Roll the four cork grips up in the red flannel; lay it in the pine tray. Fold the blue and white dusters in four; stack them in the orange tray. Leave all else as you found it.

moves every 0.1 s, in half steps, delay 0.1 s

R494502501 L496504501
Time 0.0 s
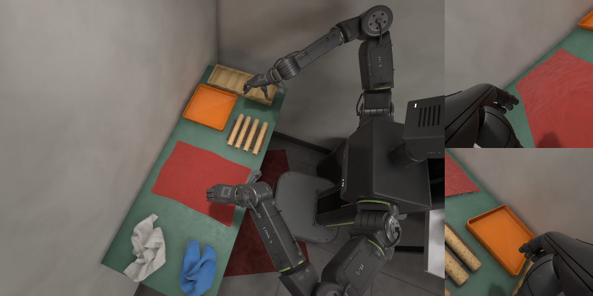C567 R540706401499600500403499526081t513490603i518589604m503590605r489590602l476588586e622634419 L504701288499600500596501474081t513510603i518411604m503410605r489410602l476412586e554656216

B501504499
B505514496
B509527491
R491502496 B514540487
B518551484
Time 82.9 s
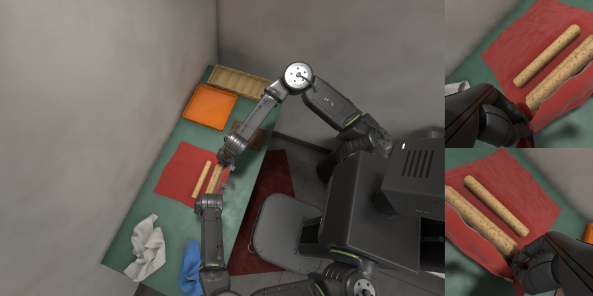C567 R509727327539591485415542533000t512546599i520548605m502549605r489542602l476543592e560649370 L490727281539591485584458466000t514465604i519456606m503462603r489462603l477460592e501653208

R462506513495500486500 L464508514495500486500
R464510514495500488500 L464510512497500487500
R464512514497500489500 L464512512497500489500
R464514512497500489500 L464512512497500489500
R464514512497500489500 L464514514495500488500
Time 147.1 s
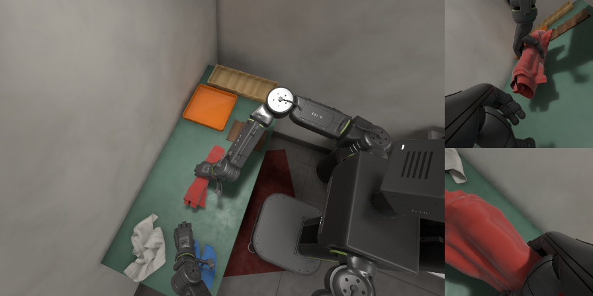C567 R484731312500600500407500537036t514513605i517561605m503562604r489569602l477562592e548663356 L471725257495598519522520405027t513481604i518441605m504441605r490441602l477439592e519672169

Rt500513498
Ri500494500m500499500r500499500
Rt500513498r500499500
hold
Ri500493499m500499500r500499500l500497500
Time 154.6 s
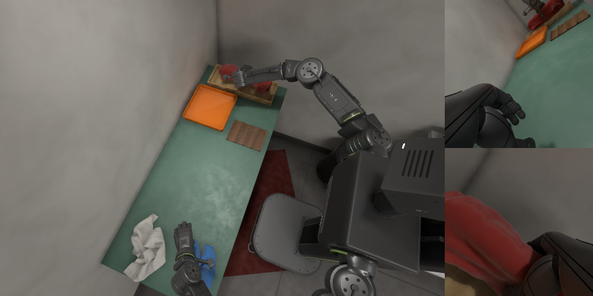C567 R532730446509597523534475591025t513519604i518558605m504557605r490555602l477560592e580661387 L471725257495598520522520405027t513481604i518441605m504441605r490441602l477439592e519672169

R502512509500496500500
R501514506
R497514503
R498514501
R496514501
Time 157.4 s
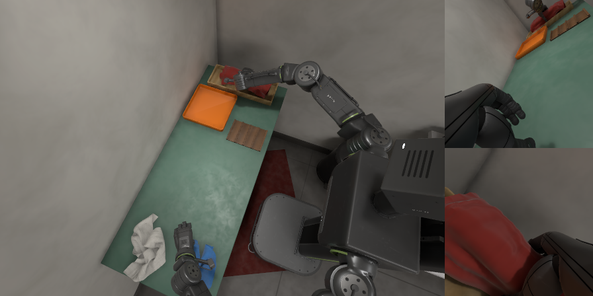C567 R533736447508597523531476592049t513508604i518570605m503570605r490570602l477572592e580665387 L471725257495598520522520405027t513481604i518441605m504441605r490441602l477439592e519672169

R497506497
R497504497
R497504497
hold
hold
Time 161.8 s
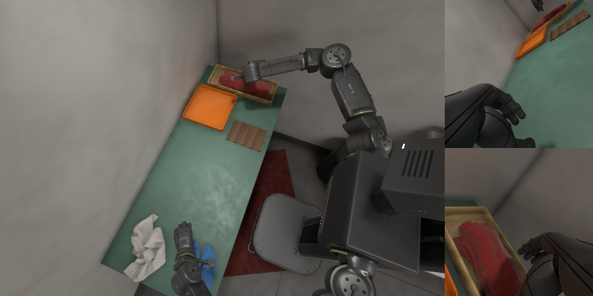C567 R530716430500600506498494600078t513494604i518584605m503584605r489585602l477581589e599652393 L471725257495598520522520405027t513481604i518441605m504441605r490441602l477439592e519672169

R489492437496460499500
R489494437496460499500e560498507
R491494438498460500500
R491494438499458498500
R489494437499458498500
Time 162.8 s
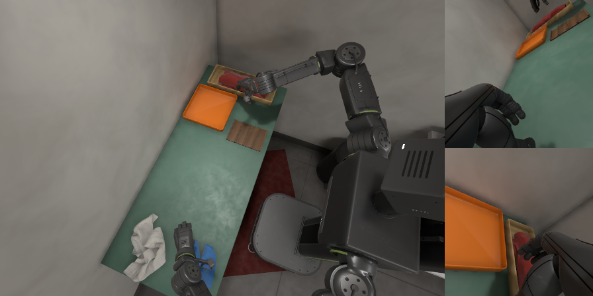C567 R527712404499600502443498582078t513494604i518584605m503584605r489585602l477581589e610652394 L471725257495598520522520405027t513481604i518441605m504441605r490441602l477439592e519672169

R489494436498460500500
R489494437496460499500
R488496439496460499500
R490496448499466498500
R492498459499472498500
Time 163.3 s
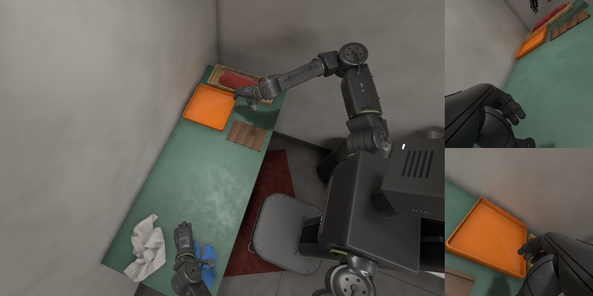C567 R526710391500600501422499563078t513494604i518584605m503584605r489585602l477581589e612652394 L471725257495598520522520405027t513481604i518441605m504441605r490441602l477439592e519672169

R494498474
hold
hold
hold
R488500481500494500500 L495494486498496500500
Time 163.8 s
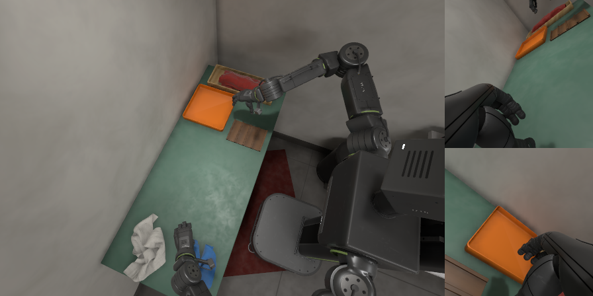C567 R526709386500600500415500553078t513494604i518584605m503584605r489585602l477581589e612652394 L471725257495598520522520405027t513481604i518441605m504441605r490441602l477439592e519672169

R481498460500486500500 L496482474495494497500
R468492430500474500500 L498464456489488495500
R459488407500466500500 L499452444485484494500
R452484393500462500500 L499442436483480494500
R450484387498460500500 L500440432481480493500
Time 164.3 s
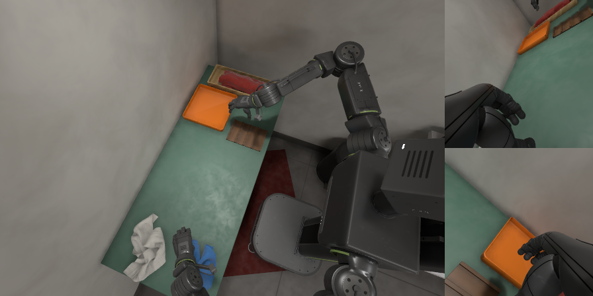C567 R521708375500600500408500540078t513494604i518584605m503584605r489585602l477581589e608651394 L472718250496599513529514405027t513481604i518441605m504441605r490441602l477439592e522669166

R450486387498460500500 L498446425482478491500
R450488387498458500500 L497454419482478491500
R450492387500458500500 L495464410483476494500
R452494387500458500500e455482483 L493474403483476494500
R452496385498458500500e453482480 L492480397483474494500
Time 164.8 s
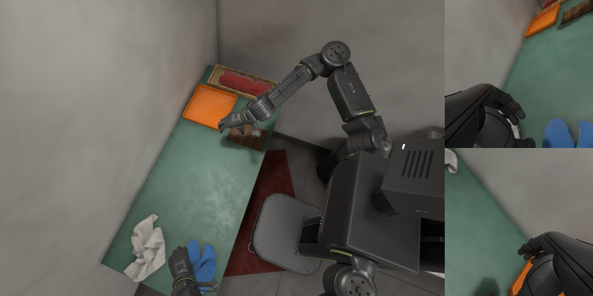C567 R512704351500600500401500512078t513494604i518584605m503584605r489585602l477581589e593647390 L473707234499600500545501411027t513481604i518441605m504441605r490441602l477439592e530664159

R452498387498456500500e454482478 L490482397481472493500
R450498387498456500500e449486473 L491482395481472495500
R450496387500456502500e448488469 L490482397481472495500
R450496387500458502500e450488467 L491482395483474496500
R451496389500460502500e453490466 L490482397483474494500
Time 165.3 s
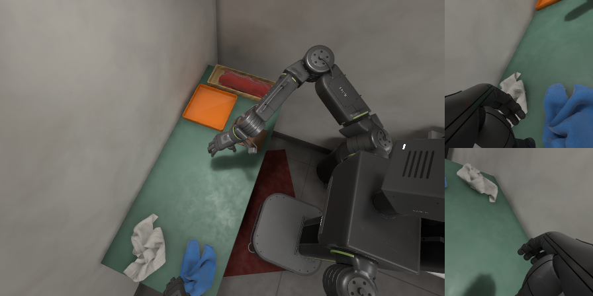C567 R502703328500600500402500481078t513494604i518584605m503584605r490585602l477581589e576644382 L472703212504599488561488422027t513481604i518441605m504441605r490441602l477439592e538662153

R457498405498464500500e462492470 L491486411485478494500
R465500425498472500500 L491490430487482495500
R478502455498482500500 L494496459
L495500480
R493502494
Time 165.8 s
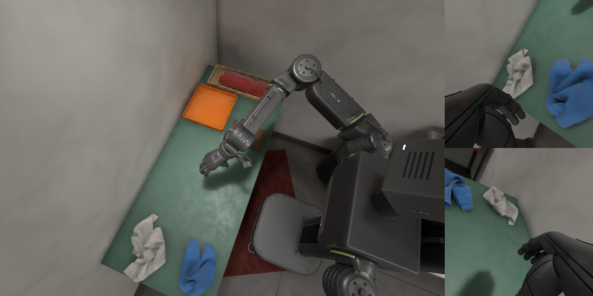C567 R496702311501600500408500461078t513494604i518584605m503584605r490585602l477581589e564644372 L471700196509598480571480432027t513481604i518441605m504441605r490441602l477439592e543662151

L496502499500500500500
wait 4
L494504499
hold
hold
hold
Rt500506500i500494500m500494500r500495500l500494502 L496510509502506499500r500501500l500502500
R494504499500498500500t500512500i500488500m500488500r500490500l500489503 L497516520504514499500t500492499i500504500m500502500
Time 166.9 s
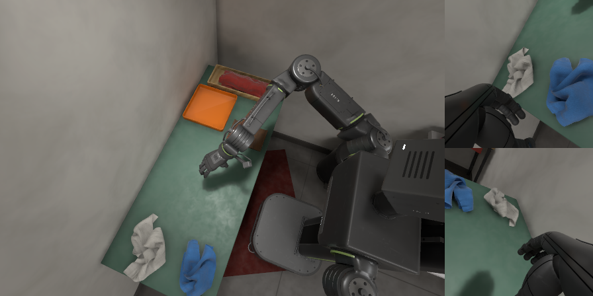C567 R496702311500600499408500460078t513494604i518584605m503584605r490585602l477581589e563644372 L471700196509598480571480432027t513481604i518441605m504441605r490441602l477439592e543662151

R494506499t500512500i500488500m500488500r500489500l500487502 L498524534506524499500t500499500i500502500
R494508499500496502500t500512500i500488500m500488500r500489500l499490500 L497530545508532500500t500494499i500503499
R495510497500496502500t500512500i500488500m500488500r500489500 L497534553511538499500t500502501i500499500
R495510497500494502500t500512500i500489500m500488500r500488500l500499499 L498536557511540499500i500499500
R495510497500494502500t500503500i500499500m500499500r500493500l500499499 L498536557511540499500
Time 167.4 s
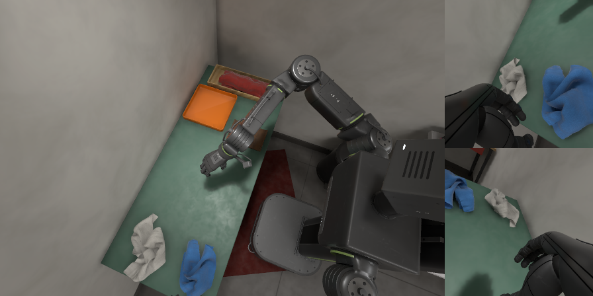C567 R496703311499600499409499459042t513511605i518566605m503567605r490569602l477564592e563645372 L471704203506598482559482421020t513476604i518444605m504443605r490442602l477441592e540662152

R495508497500494502500t500508499i500496500m500499500r500494500l500497500 L498536557511540499500
R495508497500494502500t500502500i500498500m500497500 L498536557511540499500
R495508497500496502500m500498500 L496536557511540499500
R495508497500496502500t500505499i500496499m500497499 L496536557511540499500
R495508497500496502500t500501500i500499500m500499500 L496536557511540499500
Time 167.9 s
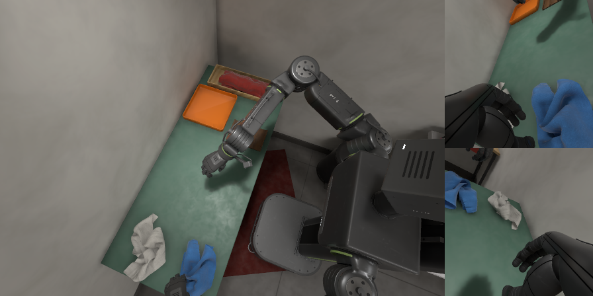C567 R495704310498600499411497455028t513519604i518559605m503560605r490559602l477561592e563646373 L472710215502599488534488407023t513479605i518443605m504443605r490442602l477441592e534663156

R495508497500494502500t500505499i500497500m500498500 L498536557511540499500
R493508496500494502500t500498500i500501500m500500501 L498536557513540499500e470500521
R493508496500494502500 L499536555513538499500
R495510497500496502500i500502500 L497536555511538499500
R495510497500494502500 L496536550508538500500
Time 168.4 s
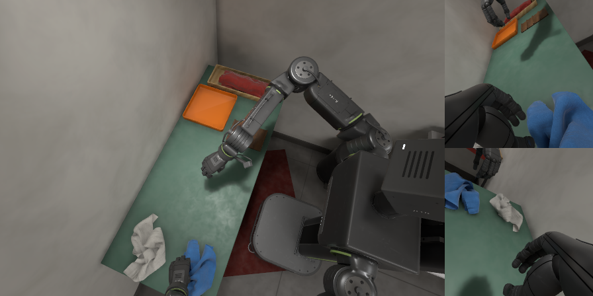C567 R495705310496600498413496452025t513521604i518558605m503559606r490559602l477561592e563647373 L472717228500600495506495400023t513479605i518443605m504443605r490442602l477441592e526665162

R495510497500494502500 L496534549506540499500
R495510497498494501500 L496532542504540499500
R495510497498494501500 L497532538502538499500
R495510497498494501500 L496532534500538500500
R495510497499494504500 L496532534500538500500
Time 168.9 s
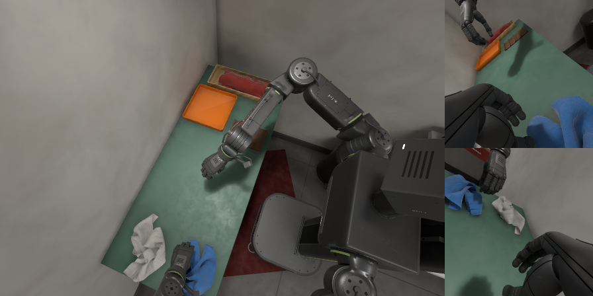C567 R495707309495600497415494448026t513520604i518559605m503559606r490559602l477561592e563648373 L472723238500600500478500402023t513479605i518443605m504443605r490442602l477441592e518669171

R495510495499494504500 L496530532500538500500
R495512497500494502500 L496532532500536500500
R495510497 L495532528500532500500
R495508497498496500500 L495536521500526500500
L495538513
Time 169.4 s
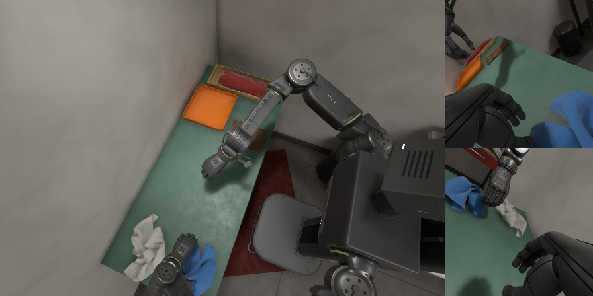C567 R495708308493600496417492445026t513520604i518559605m503559606r490559602l477561592e563650373 L472729244500600500454500411023t513479605i518443605m504443605r490442602l477441592e512672180

L494540507e497496505
L494538501
L494532499
L494522499
hold
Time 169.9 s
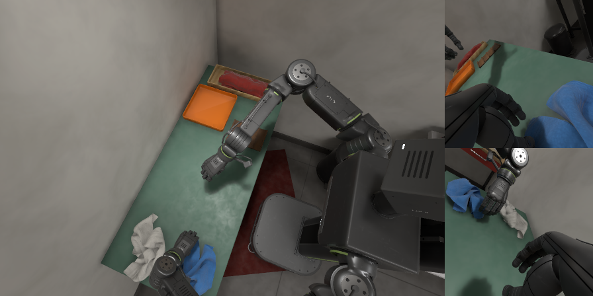C567 R495708308493600495418491444026t513520604i518559605m503559606r490559602l477561592e563650373 L472736246500600500448500415023t513479605i518443605m504443605r490442602l477441592e510675184

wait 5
R494504499
hold
hold
hold
R496504501
L494508499
L496512499
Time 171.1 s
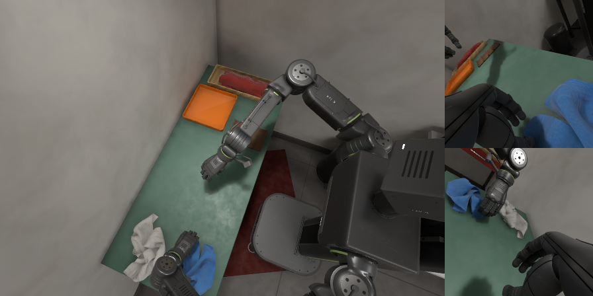C567 R494708308493600495418491444026t513520604i518559605m503559606r490559602l477561592e563650373 L472737246500600500448500415023t513479605i518443605m504443605r490442602l477441592e510675184

L496518501
L496518501
L494520501
L494522501
L496524501500502498500
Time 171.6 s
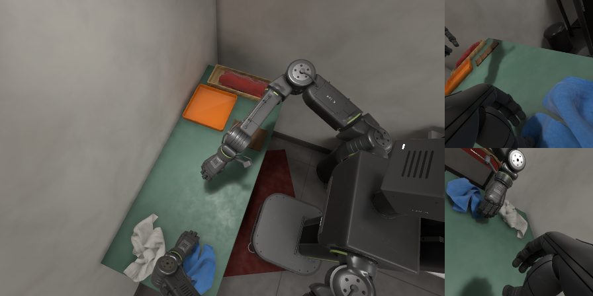C567 R494709308493600495418491444026t513520604i518559605m503559606r490559602l477561592e563650373 L472739246500600500448500415023t513479605i518443605m504443605r490442602l477441592e510676184

L496524501
L496522499
L494518499
L494510499
hold
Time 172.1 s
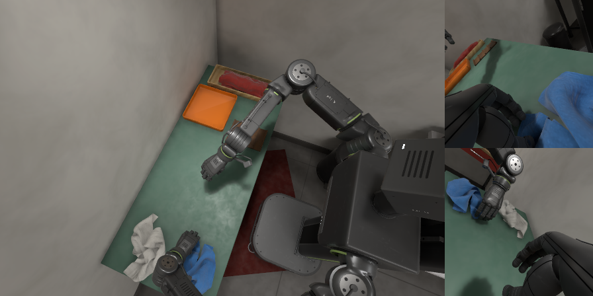C567 R494708308493600495418491444026t513520604i518559605m503559606r490559602l477561592e563650373 L472742247500600500447500415022t512478605i518443605m504443605r490442602l477441592e509678185

Lt500501500
hold
L494508499
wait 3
L494508499t500502500
hold
hold
L494508499t500497500i500504500m500504500r500506500l500505499
hold
Li500504500m500505500r500506500l500506500
L496508499502500500500t500497500i500504500m500505500r500506500l500505500
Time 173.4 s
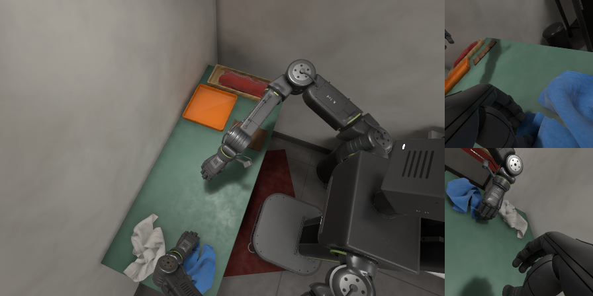C567 R494709308493600495418491444026t513520604i518559605m503559606r490559602l477561592e563650373 L472743246500600500447500415017t512476604i518446605m504447605r490447602l477445591e509678185

L497508497i500504500m500505500r500506500l500505500
Lt500497500i500504500m500505500r500506500l500505500
L495508497500498500500t501496500i500504500m500505500r500506500l501505500
L494508499t501496500i500504500m500505500r500506500l501505500
Lt501496500i500505500m500505500r500506499l500505500
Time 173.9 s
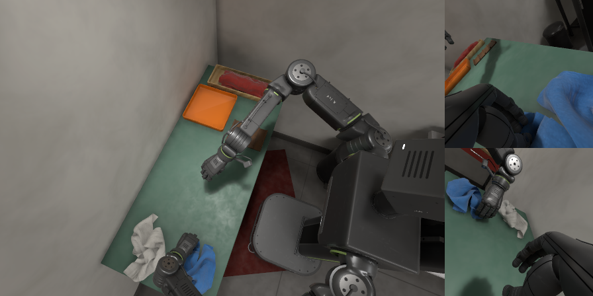C567 R494709308493600495418491444026t513520604i518559605m503559606r490559602l477561592e563650373 L472743246500600500447500415008t512473604i518452605m504454605r490456603l477453592e510678185

Lt501495500i500505500m500506500l500505500
Lt501494500i500506499m500506499l500505500
L494510499t501493500i500506499m500506499r500501500
Lt501497499i500506498
R494504499 Lt501494498i500502499m500504498
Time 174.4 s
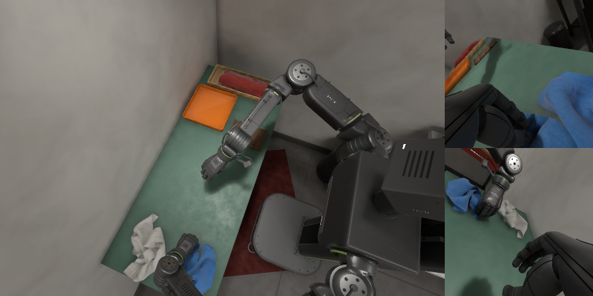C567 R495708308493600495418491444026t513520604i518559605m503559606r490559602l477561592e563650373 L473742246499600500448500415002t512472606i518458606m503458607r490461602l477460592e510678185

Lt502479493i499508497m501508496
L494510499t504466484i498514493m501511493
Lt506462477i497519490m502513492
Lt506468479
hold
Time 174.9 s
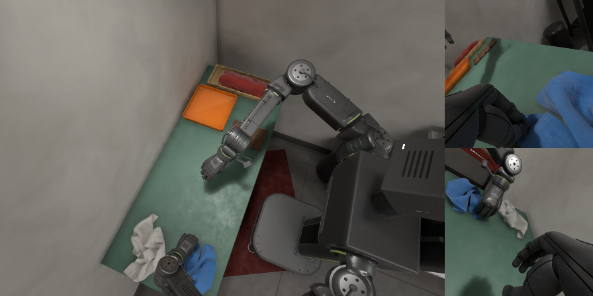C567 R494709308493600495418491444026t513520604i518559605m503559606r490559602l477561592e563650373 L473743246500600500448500415000t512460602i518460605m504462605r490462602l477461592e510678185

Lt507470480i497519489
Lm502511494
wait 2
L494500499
L494496501
L493490502500502500500t506472481
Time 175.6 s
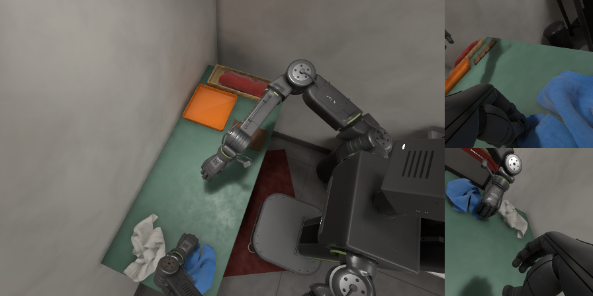C567 R494709308493600495418491444026t513520604i518559605m503559606r490559602l477561592e563650373 L473743246500600500448500415000t511457601i518461605m503462605r490462602l477461592e510678184

L495482503
L497476503500500500500m502511493
L497468503500496498500
L499464506500490498500
L499458506500486498500
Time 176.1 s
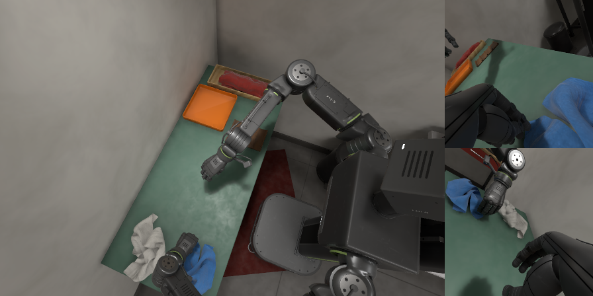C567 R494709308493600495418491444026t513520604i518559605m503559606r490559602l477561592e563650373 L473738247499600500448500415000t511456601i518460605m503462606r490462602l477461592e510676183

L500456508500484500500
L500456508500484500500t501508504i499498501m500496500r500496500l500496500
L501462506500486500500t500509503i500498501
L499470506500490498500t500507501i501499500r500497500
L498484501500494498500l500498500
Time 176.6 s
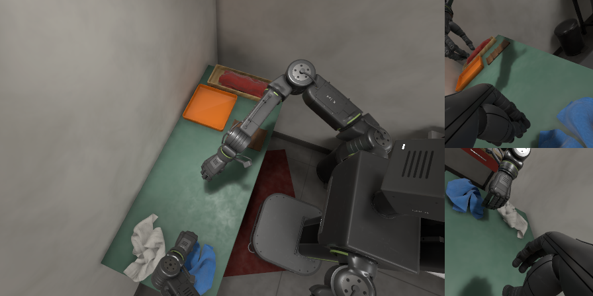C567 R494709308493600495418491444026t513520604i518559605m503559606r490559602l477561592e563650373 L474729248499600500457500410000t512459603i518456606m503460605r490459602l477458592e512672180

Lt500503500i500502499m500499500
Lt499502500
Lt499501500i500501500
hold
Lt499501500
L494506499t499503500i500499500m499497501r500499500l500499500
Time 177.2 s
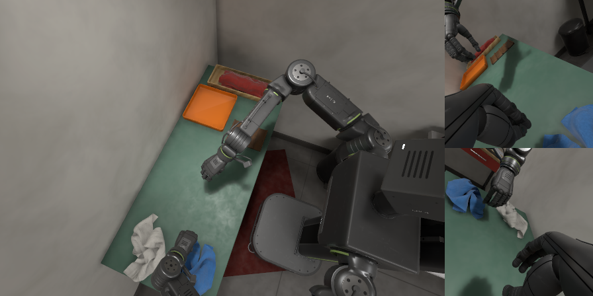C567 R494709308493600495418491444026t513520604i518559605m503559606r490559602l477561592e563650373 L474726249500600500459500409000t512460602i520458606m503460605r490458602l477456592e512672179

L493510496498500500500t498511501i501492502m499491502r500492501l499494501
L493514494498498501500t498519501i501484502m499485501r500489500l499488501
L492520490496498501500t499520501i501483502m499483501r500486500l500486500
L493524488495496503500t500512501i500491500m500489500r500490500
L491526485493496502500t501505501i499493499m501494500r500494500l501494499
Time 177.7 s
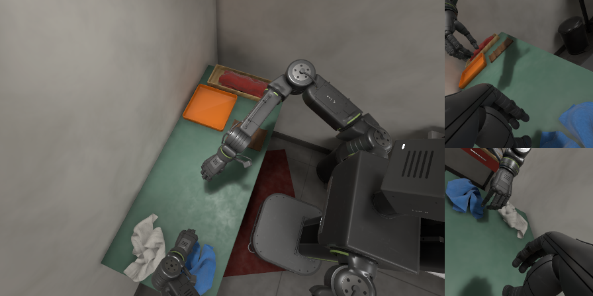C567 R494709308493600495418491444026t513520604i518559605m503559606r490559602l477561592e563650373 L474728248499600499460499408022t510479603i520446608m502444606r489445602l476443592e512672179

L491526485
L491526487494498501500i499496498e501486494
L491528487496498501500i499498498
L492528490496498501500t501499501i499500499
L492530490498498501500
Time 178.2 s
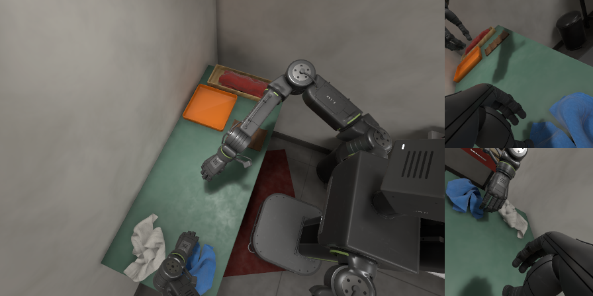C567 R494709308493600495418491444026t513520604i518559605m503559606r490559602l477561592e563651373 L473733245498600495462494408029t511481604i519440606m503440606r489441602l477439592e512672179

L493532494t502499501m501501500
L493532494t501499500i499501499
L495528497
L494520499
L494512499
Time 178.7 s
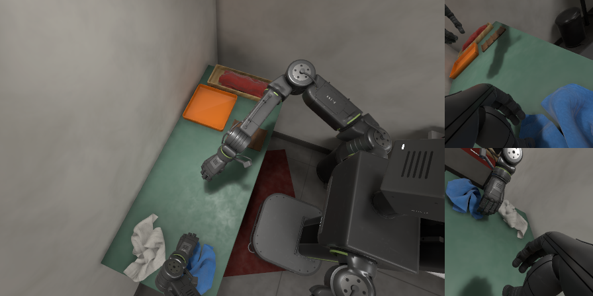C567 R494709308493600495418491444026t513520604i518559605m503559606r490559602l477561592e563651373 L473738244498600494463493407026t512480604i517442605m504441606r489441602l477439592e512674179

hold
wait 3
L494508499
L494514499
L494520499
L494526499498500500500
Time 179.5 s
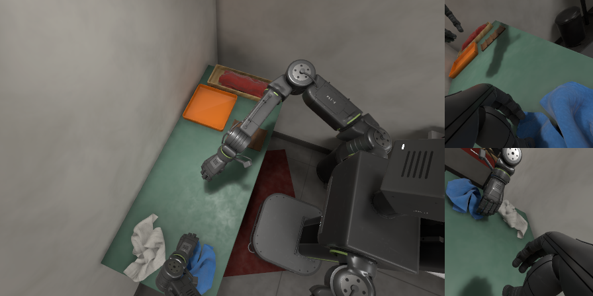C567 R494709308493600495418491444026t513520604i518559605m503559606r490559602l477561592e563651373 L473739244497600494463493407026t513480604i517442605m504441606r489441602l477439592e512674179

L494528499
L494526499
L494520499
L496510499t500501500
Lt500501501
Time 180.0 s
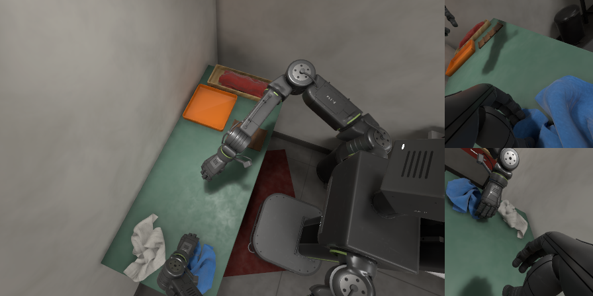C567 R494709308493600495418491444026t513520604i518559605m503559606r490559602l477561592e563651373 L472743244497600493463492407026t513480604i517442605m504442606r489441602l477439592e512676180

Lm499499500
L494508499
L494510499m499499499
hold
hold
Lt500502500m501500501
Li501499501
L495510497t501502500
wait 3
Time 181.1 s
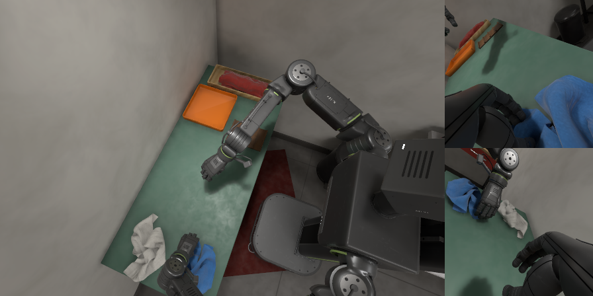C567 R494709308493600495418491444026t513520604i518559605m503559606r490559602l477561592e563651373 L473743244497600493463493407026t513480605i518442605m504441606r489441602l477439592e512676180

Lt500498500i500503500m500503500r500503500l500503500
Lt500495500i500505500m500506500r500505500l500505500
Lt500495500i500506500r500505500l500505500
Lt500495500i500505500m500506500r500505500l500505500
L493510496500500498500t500495500i500505500m500506500r500505500l500505500
Lt500494500i500506500m500506500r500505500l500505500
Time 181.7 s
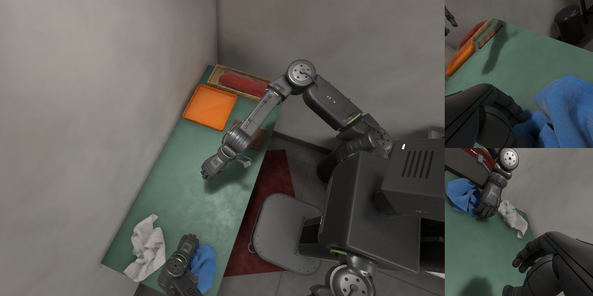C567 R494709308493600495418491444026t513520604i518559605m503559606r490559602l477561592e563651373 L473743244497600493463493407016t513476605i518448605m504447606r489447602l477445592e512676180

Lt500493500i500506500m500506500r500505500l500505500
L495510497t500492499i500506499m500506499r500505500l500505500
Lt499494499i500506499m500507499r500505500l500505500
Lt499497499i500506499m500506499r500506500l500505500
Lm500506500r500506500l501505500
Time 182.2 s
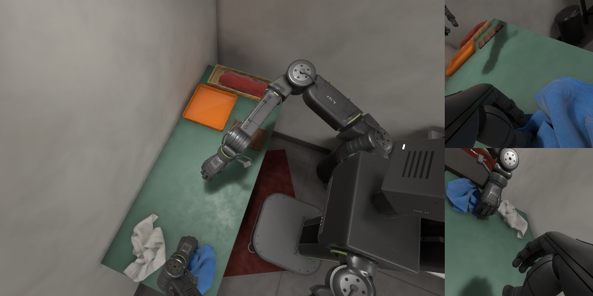C567 R494709308493600495418491444026t513520604i518559605m503559606r490559602l477561592e563651373 L472743243498600493463493407005t513473606i518455605m504455606r489454602l476453592e512676180

Li500505499m500505500r500506500l501505500
Lt500491498i499502500m500502499l500504500
Lt501481495i499506498m500503498l500503500
Lt502473490i498510495m500505496
Lt502472489i499511495m501507496
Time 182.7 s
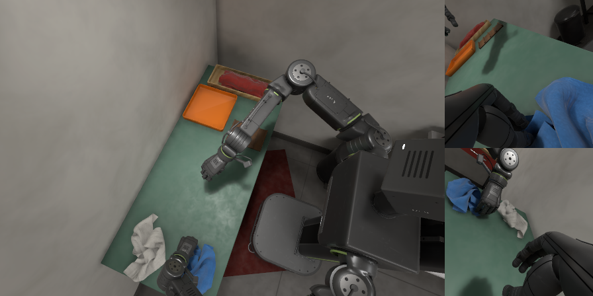C567 R494709308493600495418491444026t513520604i518559605m503559606r490559602l477561592e563651373 L472743243498600493463493407002t513474606i518459605m503459606r489461603l476460592e512676180

hold
Li498512495
hold
hold
L494504499
L496504499t502473489
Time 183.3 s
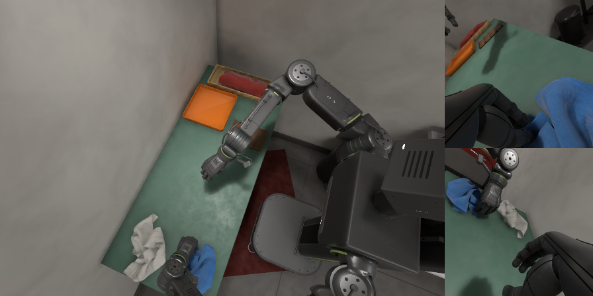C567 R494709308493600495418491444026t513520604i518559605m503559606r490559602l477561592e563651373 L472743243498600493463493407000t514472605i521459605m505459606r489461603l477460592e512676180

L496498499
L496494499
L496490499
L496486499502498500500
L498480501
L497472503504496499500
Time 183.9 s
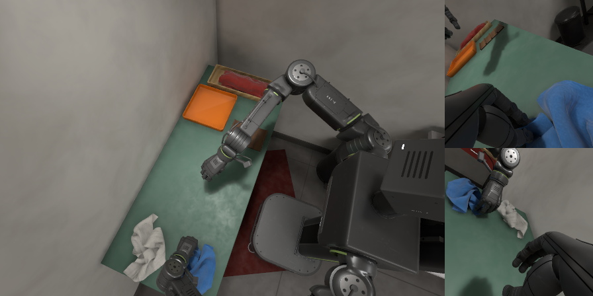C567 R494709308493600495418491444026t513520604i518559605m503559606r490559602l477561592e563651373 L473741243498600493463493407000t514471605i521459605m505458606r489462603l477460592e512676179

L499462506505494497500
L498452508507492498500
L498446510507490498500
L498446510507490496500
L498454508507492496500
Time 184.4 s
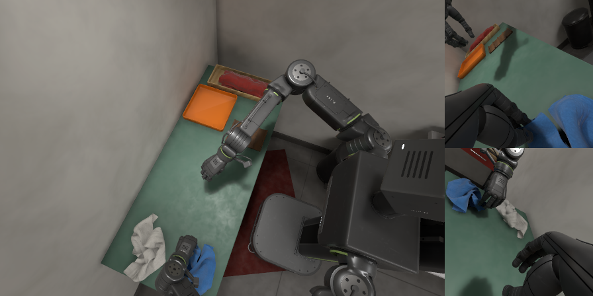C567 R494709308493600495418491444026t513520604i518559605m503559606r490559602l477561592e563651373 L473732245498600497467497406000t514471605i521459605m505459606r489462603l477460592e514673176

L499464506505494497500
L497480503
hold
hold
hold
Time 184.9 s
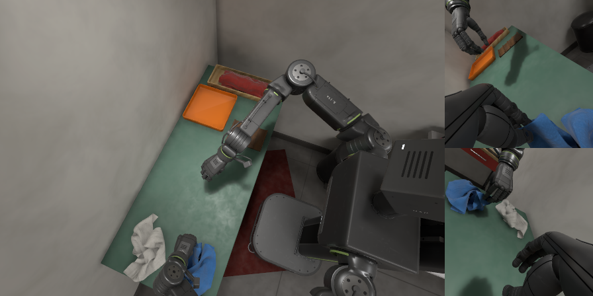C567 R494709308493600495418491444026t513520604i518559605m503559606r490559602l477561592e563651373 L474724246500600500471500404000t514471605i521459605m505458606r489462603l477460592e515671175

R497500505500498502500 L495490503502496499500
R499496512497496505500 L495474505504490499500
R503492521496494507500 L493450511506484499500e508468483
R506488526494492509500 L494434515507480498500
R507486531491492510500 L493424519507476498500
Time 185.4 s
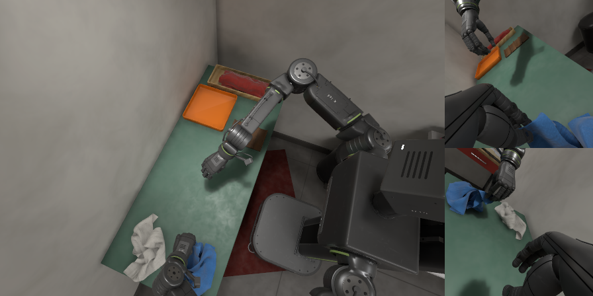C567 R495707310490599494419488442026t513520604i518559605m503559606r490559602l477561592e565651375 L474719248500600502477502403000t514471605i521459605m505458606r489462603l477460592e515669174

R506484532491492510500 L493420521507474498500
R506484534491492510500 L491418520509474498500
R506486534491490510500 L491418518509474498500
R506486532491490510500 L492420523509474498500
R506486532492492508500 L493422527510474500500
